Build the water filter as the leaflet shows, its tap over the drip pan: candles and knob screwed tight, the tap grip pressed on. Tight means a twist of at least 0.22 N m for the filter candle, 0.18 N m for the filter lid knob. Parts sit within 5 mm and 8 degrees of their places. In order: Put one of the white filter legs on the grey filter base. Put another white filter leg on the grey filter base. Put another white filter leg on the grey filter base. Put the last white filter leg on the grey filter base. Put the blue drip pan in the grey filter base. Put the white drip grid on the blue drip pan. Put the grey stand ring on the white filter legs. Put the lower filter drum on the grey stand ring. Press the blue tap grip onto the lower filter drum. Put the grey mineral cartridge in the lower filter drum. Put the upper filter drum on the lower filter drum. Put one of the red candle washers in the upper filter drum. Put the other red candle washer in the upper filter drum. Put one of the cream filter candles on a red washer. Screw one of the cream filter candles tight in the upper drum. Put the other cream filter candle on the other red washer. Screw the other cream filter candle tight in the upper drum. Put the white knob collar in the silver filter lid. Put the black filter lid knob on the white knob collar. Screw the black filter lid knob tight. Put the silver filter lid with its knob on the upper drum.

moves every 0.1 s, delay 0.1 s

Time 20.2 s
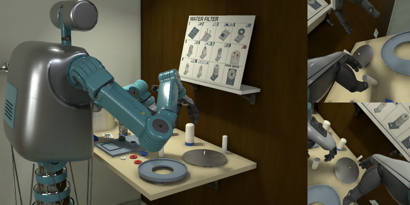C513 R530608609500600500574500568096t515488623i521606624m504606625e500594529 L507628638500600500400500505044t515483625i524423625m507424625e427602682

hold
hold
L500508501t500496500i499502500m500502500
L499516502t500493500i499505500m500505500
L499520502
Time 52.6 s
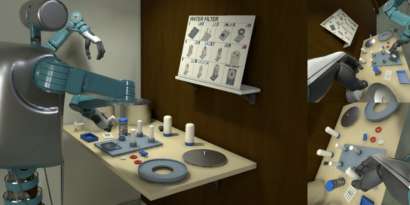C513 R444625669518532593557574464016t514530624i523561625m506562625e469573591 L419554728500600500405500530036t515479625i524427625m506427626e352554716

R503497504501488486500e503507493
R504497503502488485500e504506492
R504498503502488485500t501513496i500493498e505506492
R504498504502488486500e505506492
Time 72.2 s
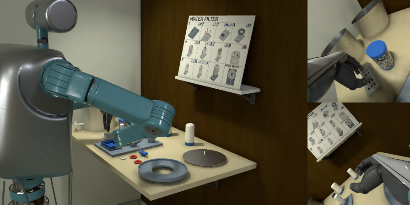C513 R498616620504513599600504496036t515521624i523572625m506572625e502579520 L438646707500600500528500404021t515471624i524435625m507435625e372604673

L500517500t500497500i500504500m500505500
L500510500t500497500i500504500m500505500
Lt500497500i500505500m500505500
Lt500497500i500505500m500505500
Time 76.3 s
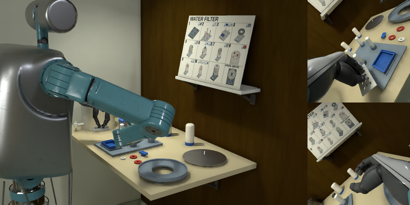C513 R498616620504513599600504496036t515521624i523572625m506572625e502579520 L434632678500600500403500476001t516463624i524447626m507446625e339577686

L506502489499519500500
L507503490499519500500
L507503490500519500500
L507504490500519500500
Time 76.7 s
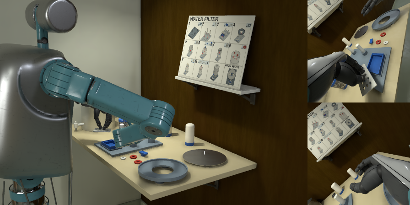C513 R498616620504513599600504496036t515521624i523572625m506572625e502579520 L437633673500600500400500503001t516463624i524447626m507446625e342577687

L508504490500519500500
L508504490500519500500
L508504489500519500500
L508504490500518500500
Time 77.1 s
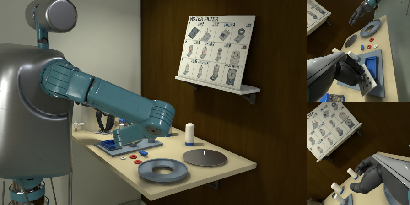C513 R498616620504513599600504496036t515521624i523572625m506572625e502579520 L440635669500600500405500531001t516463624i524447626m507446625e347580687

L508504490500518500500
L507504490500519500500
L507504490500519500500
L508504490500518500500
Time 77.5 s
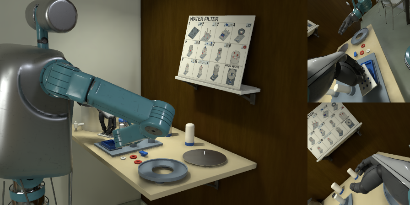C513 R498616620504513599600504496036t515521624i523572625m506572625e502579520 L443636664500600500417500556001t516463624i524447626m507446625e354584687

L508504491500518500500
L506504492500516500500
L505503493500513500500
L504502495500509500500
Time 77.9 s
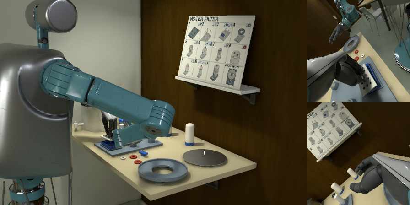C513 R498616620504513599600504496036t515521624i523572625m506572625e502579520 L447638660500600500434500575001t516463624i524447626m507446625e362588686

L503501497500506500500
L501500498
L500500499500501500500
hold
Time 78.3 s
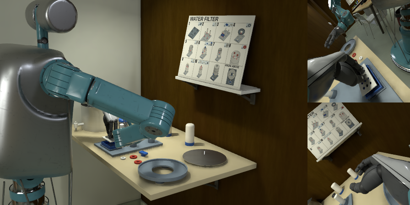C513 R498616620504513599600504496036t515521624i523572625m506572625e502579520 L448639659500600500442500581001t516463624i524447626m507446625e366589685

hold
hold
L501508499499500501500
L502515499499501501500
L502515499
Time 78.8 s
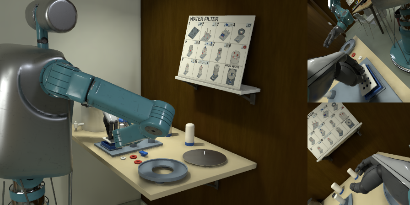C513 R498616620504513599600504496036t515521624i523572625m506572625e502579520 L448641658499600499442501582001t516463624i524447626m507446625e366589685

L501511500
L500506499
L500503500500500500500
hold
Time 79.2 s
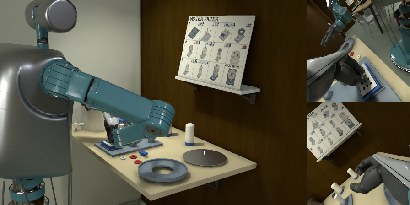C513 R497616620504513599600504496036t515521624i523572625m506572625e502579520 L448644658500600499443501582001t516463624i524447625m507447625e367591684

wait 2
L501503500
L501503501
L500503501
L499503501t501484494
L498503500
hold
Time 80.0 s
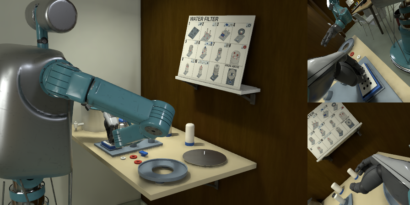C513 R498616620504513599600504496036t515521624i523572625m506572625e502579520 L449644658500600498443501582001t516463624i524447625m507447625e367591684

L499503499
L500503499
L501503499
L501503500
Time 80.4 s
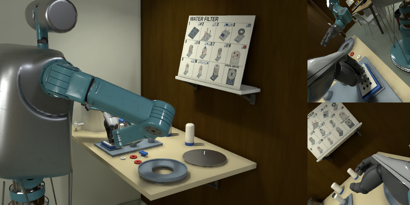C513 R498616620504513599600504496036t515521624i523572625m506572625e502579520 L449644658500600499443501582001t515464624i524448625m507447625e367591684

L501503501
L500503501
L499503500
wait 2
L500497500i499506498
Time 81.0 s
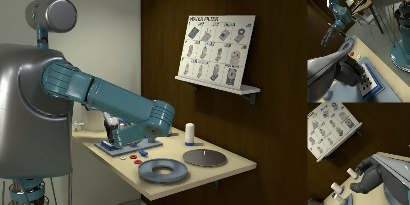C513 R498616620504513599600504496036t515521624i523572625m506572625e502579520 L449644658500600498443501582001t515464624i524448625m507447625e367591684

L500490500
L500486500
L499487500
L500492501
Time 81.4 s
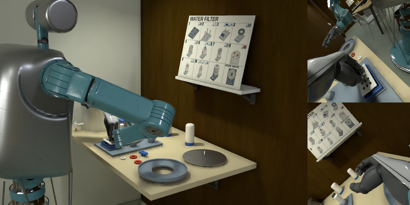C513 R498616620504513599600504496036t515521624i523572625m506572625e502579520 L448641658500600499443501582001t515463624i524447626m507447625e367590684

hold
L500500500
hold
hold
hold
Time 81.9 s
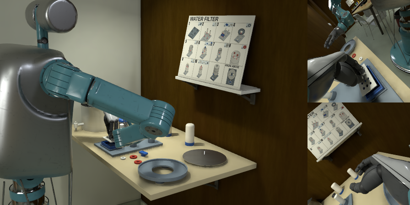C513 R498616620504513599600504496036t515521624i523572625m506572625e502579520 L448639658500600499443501582001t515463624i524447626m507447625e367589685

L500507500499500500500
L500514500
L500515499
L500511499
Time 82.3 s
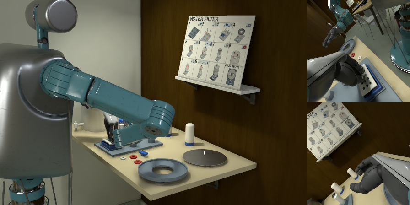C513 R498616620504513599600504496036t515521624i523572625m506572625e502579520 L448642658499600498443502582001t515463624i524447626m507447625e367591684

L500506500500499500500
hold
hold
L500504500
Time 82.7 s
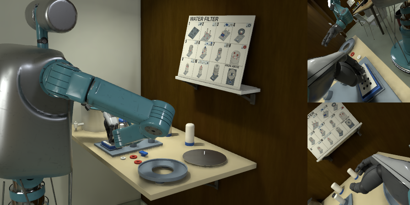C513 R498616620504513599600504496036t515521624i523572625m506572625e502579520 L449644658500600497442502582001t515463624i524448625m507447625e367591683

hold
L500503501
L499503502
L498503501
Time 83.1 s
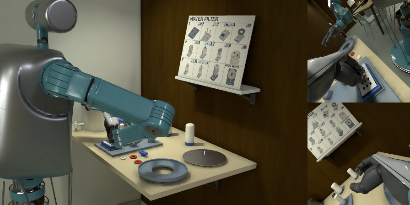C513 R498616620504513599600504496036t515521624i523572625m506572625e502579520 L449644658500600497442502582001t515463624i524448625m507447625e367592683

L498503500
L498503499
hold
L500503499
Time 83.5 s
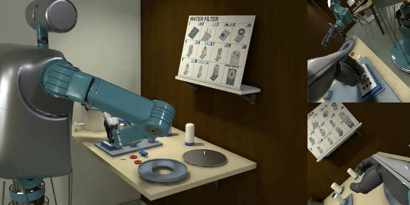C513 R498616620504513599600504496036t515521624i523572625m506572625e502579520 L448644658500600497442502581001t515463624i524448625m507447625e367591683

L501503499
L501503500
L501503501
L500503501
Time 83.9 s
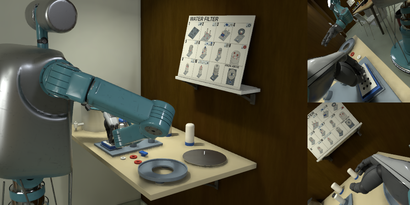C513 R498616620504513599600504496036t515521624i523572625m506572625e502579520 L449644658500600497442502582001t515463624i524448625m507447625e367592683

L499503501
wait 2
L499501501
L499500501
L498500502t503484494m499507496
L498500502
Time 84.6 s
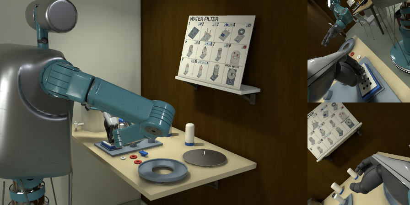C513 R498616620504513599600504496036t515521624i523572625m506572625e502579520 L448644658499600497442502582001t515463624i524448625m507447625e367591684

L499501501
L500502500
hold
L500501500
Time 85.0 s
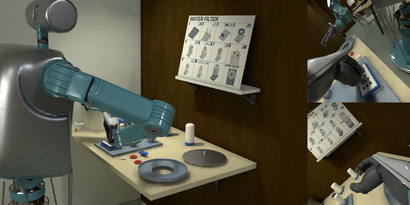C513 R498616620504513599600504496036t515521624i523572625m506572625e502579520 L448644659499600498442502582001t516463624i524447626m507447625e366591684

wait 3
R506490491 Lt501492498i499504499m499503499
R512479481 Lt500499500i500501500m500501500
R518471472 Lt500501500i500499500m500499500
R520467469 Lt500501500i500498500m500498500
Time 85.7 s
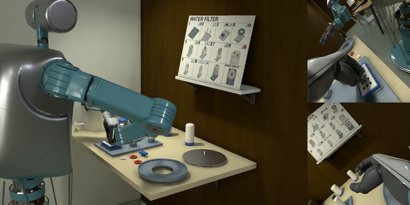C513 R500611616504513599600504496036t515521624i523572625m506572625e503575515 L448644659499600498442502582002t516464624i525447626m507446625e366591684

R520467470 Lt500502499i500497499m500498499
R518470473 Lt500503500i500497500m500497500
R514477478 Lt500509500i500489500m500491500
R510483484 L501498500t500517500i500486500m500486501
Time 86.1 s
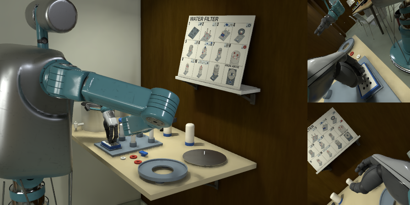C513 R508598604504514599600504496036t515521624i523572625m506572625e503564498 L448645659499600498442502582006t516465624i525444625m507444625e366591683

R506491491 L502488499t499524499i499479499m500482500
L504477495500499500500t499522499i499480499m500481500e503491506
R500500500 L512479483501496500500t499517500i499481500m499481500
L522488470501493501500t500513500i500484500m499483500
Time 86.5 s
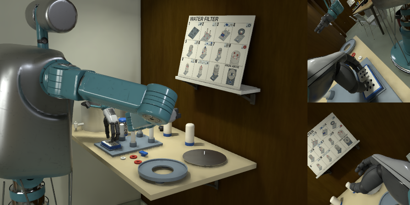C513 R511593599504513599600504496036t515521624i523572625m506572625e501560491 L449640658500600498442502581048t515487624i524423625m507425625e367590685

L528496462501492501500t500507501
L530500460501491500500t500503500i500495500m500494500
R500500500 L530503460501490500500
L530502460501490500500
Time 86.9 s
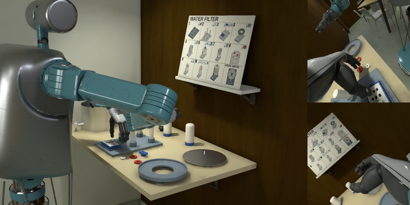C513 R511593599504513599600504496036t515521624i523572625m506572625e501560491 L459637643498600500433499574076t515499624i524408625m506409625e378594681

L530502459501491501500
L530503459501491501500
L530503460501490500500
L530503460501490500500
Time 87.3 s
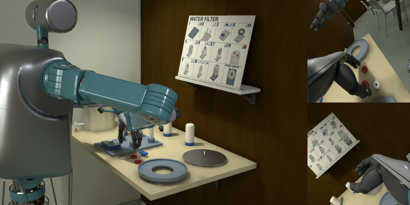C513 R511593599504513599600504496036t515521624i523572625m506572625e501560491 L472638626497600501423497564076t515499624i524407625m506408625e393599672

L529503460501491500500
L527503463501492500500
L523502468501493500500
L520501474501494500500
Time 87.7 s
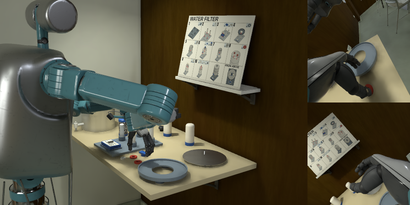C513 R511593599504513599600504496036t515521624i523572625m506572625e501560491 L485639609495600502415495553076t515499624i524407625m506408625e406602658

L514501481501495499500
L509501487501497499500
L504501493500498500500
hold
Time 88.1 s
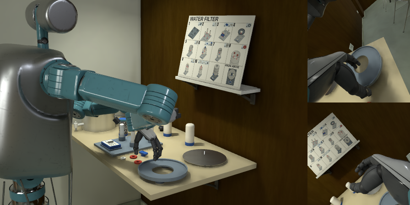C513 R511593599504513599600504496036t515521624i523572625m506572625e501560491 L491640601495600503412495546076t515499624i524407625m506408625e413602650

hold
L500500500
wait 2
L500509501t500493500i500506500m500505500
L500518501
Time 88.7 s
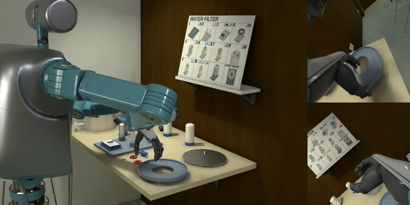C513 R511593599504513599600504496036t515521624i523572625m506572625e501560491 L492640600495600502411495545076t515499624i524407625m506408625e413602649

L500521501500501499500t500493500i500505500m500505500
L500519500t500494500i500505500m500505500
L500516500500500500500t500494500i500505500m500505500
L500512500t500495500i500505500m500505500
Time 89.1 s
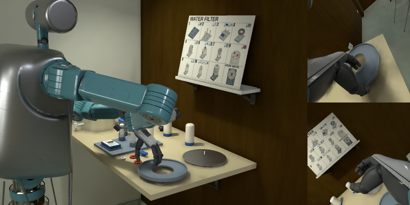C513 R511593599504513599600504496036t515521624i523572625m506572625e501560491 L492648600496600502411495546062t515491624i524414625m506414625e411604648

L500506500t500495500i500505500m500505500
Lt500496500i500501500m500505500
Lt500498500i500501500m500501500
Lt501492500i500504500m500503499
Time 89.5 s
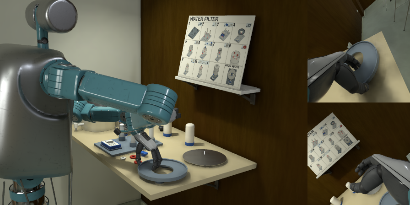C513 R511593599504513599600504496036t515521624i523572625m506572625e501560491 L492651600496600502411495546053t515486624i524418625m506418625e411605647

L500501500t501486499i499507500m500506499
Lt501484498i499508499m500507498
Lt501484498i499509500m500508499
Lt501484498i500509499m500508499
L500498501
L499487502
L498474506
L496466515
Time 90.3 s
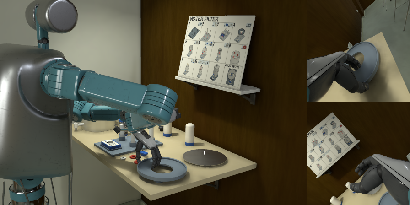C513 R511593599504513599600504496036t515521624i523572625m506572625e501560491 L491648601495600502411495546051t515486624i524419625m507419626e411604648

L492466525e495488525
L488471535e489488531
L486476543
L485479546
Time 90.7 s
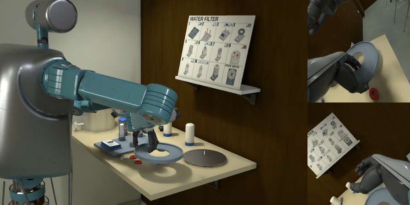C513 R511593599504513599600504496036t515521624i523572625m506572625e501560491 L487635613495600503411495546051t515486624i524420625m507419626e409600658

L484479547
L484480547
L484480547
L484482547
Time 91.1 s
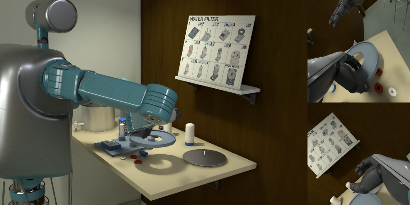C513 R511593599504513599600504496036t515521624i523572625m506572625e501560491 L480626633496600503411495546051t515486624i524420625m507419626e400596671

L484483548
L484486549
L483488549
L483493549
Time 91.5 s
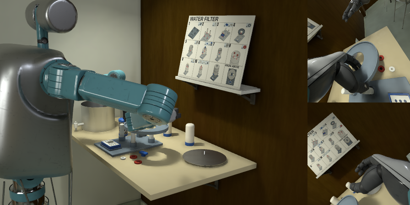C513 R511593599504513599600504496036t515521624i523572625m506572625e501560491 L473619654496600503411495546051t515486624i524420625m507419626e390590680

L483497549500501500500
L483502549
L484506547
L486508541
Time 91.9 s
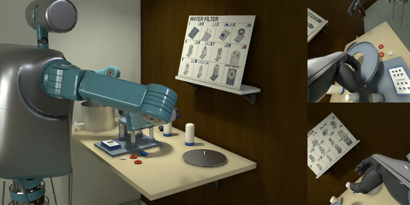C513 R511593599504513599600504496036t515521624i523572625m506572625e501560491 L466619675495600503412495547051t515486624i524420625m507419626e380585686

L489507533
L492505523t502483498m499508498
L494504516
L497502508
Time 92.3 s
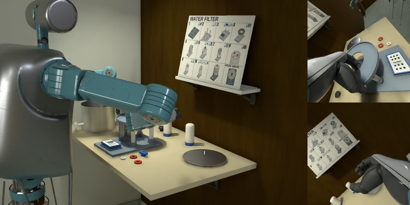C513 R511593599504513599600504496036t515521624i523572625m506572625e501560491 L462622687495600503412495547051t515486624i524419625m507419626e375584687

L499500503
hold
hold
hold
L501507499499500498500
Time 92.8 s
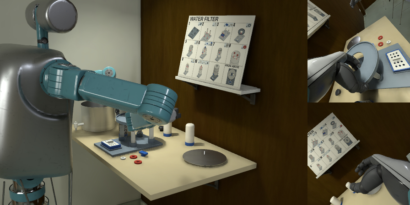C513 R511593599504513599600504496036t515521624i523572625m506572625e501560491 L461622689495600503412494547051t515486624i524419625m506419626e375584688

L501514498499499497500
L500515499499499497500
L500511500
L500506500
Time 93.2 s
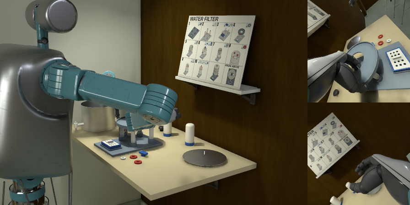C513 R511593599504513599600504496036t515521624i523572625m506572625e501560491 L461628688498600502411498546051t515486624i524419625m506419626e373586687

hold
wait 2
L500500500500501500500t501492499i500504500m500504499
Lt499500500i500501500m500501500
Lt500501500i500499500m500499500
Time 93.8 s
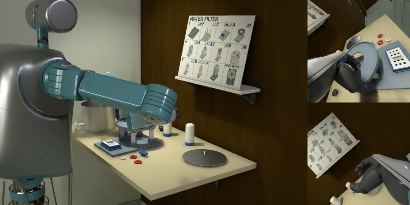C513 R511593599504513599600504496036t515521624i523572625m506572625e501560491 L461629688498600502412497547051t515486624i524419625m506419626e373587686

Lt500501500i500498500m500498500
Lt500501500i500498500m500497500
Lt500502500i500497500m500497500
Lt500510500i500492500m500492500
L500498500t500509500i500493500
